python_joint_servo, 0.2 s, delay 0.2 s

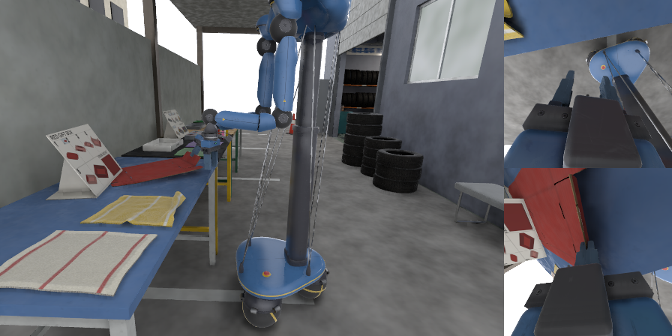R joints 11 -5 84 31 -52 36, 506 -209 874, 55 31 -77, -67 -38 -63, 2. L joints -3 -8 104 0 -96 -25, 382 198 913, 0 1 -100, -47 -88 -1, 50. Torso joints 841. Base. Camera 332 1422 1232, -11 -96 -26, -99 11 3
right.servo_j([0.198, -0.086, 1.471, 0.545, -0.908, 0.622])
right.gripper.move(0.002)
left.servo_j([-0.058, -0.143, 1.812, -0.005, -1.671, -0.433])
left.gripper.move(0.050)
torso.move(0.841)
base.move(0.000, 0.000, 0.000)

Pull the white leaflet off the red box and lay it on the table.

right.servo_j([0.091, 0.004, 1.691, 0.269, -1.301, 0.943])
right.gripper.move(0.000)
left.servo_j([-0.059, -0.144, 1.813, -0.005, -1.670, -0.433])
